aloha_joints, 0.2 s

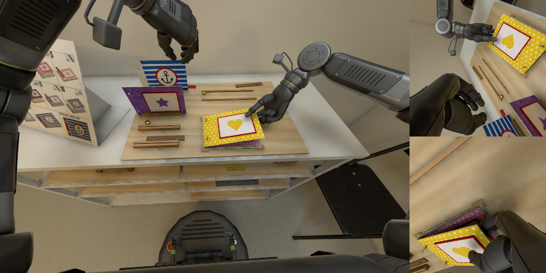R joints 105 56 -97 94 129 -83 107, 453 -175 925, -34 89 -31, 2 -32 -95, 13, tips 15 32 124, 25 60 125, 7 60 125, -10 42 58, -21 40 53. L joints 106 28 -59 100 83 -86 -29, 517 42 1095, 55 16 -82, -3 99 16, 9, tips 15 -35 124, 21 -59 126, 4 -59 125, -12 -60 122, -28 -62 109. Torso joints 197. Base. Head -3 47. Camera 142 -5 1270, 57 -4 -82, -5 -100 1
[1.842, 0.483, -1.038, 1.745, 1.453, -1.495, -0.508, 0.10, 0.015, -0.035, 0.124, 0.021, -0.059, 0.126, 0.004, -0.059, 0.125, -0.012, -0.060, 0.122, -0.028, -0.062, 0.109, 1.834, 0.984, -1.687, 1.636, 2.247, -1.450, 1.867, 0.13, 0.015, 0.032, 0.124, 0.025, 0.060, 0.125, 0.007, 0.060, 0.125, -0.010, 0.042, 0.058, -0.021, 0.040, 0.053, 0.197, 0.000, 0.000, 0.000, -0.054, 0.821]

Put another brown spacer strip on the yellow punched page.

[1.842, 0.483, -1.038, 1.745, 1.453, -1.495, -0.508, 0.10, 0.015, -0.035, 0.124, 0.021, -0.059, 0.125, 0.004, -0.059, 0.125, -0.012, -0.060, 0.122, -0.028, -0.062, 0.109, 1.834, 0.984, -1.687, 1.635, 2.247, -1.450, 1.867, 0.14, 0.015, 0.033, 0.124, 0.025, 0.061, 0.125, 0.006, 0.062, 0.125, -0.010, 0.041, 0.062, -0.021, 0.039, 0.056, 0.197, 0.000, 0.000, 0.000, -0.054, 0.820]
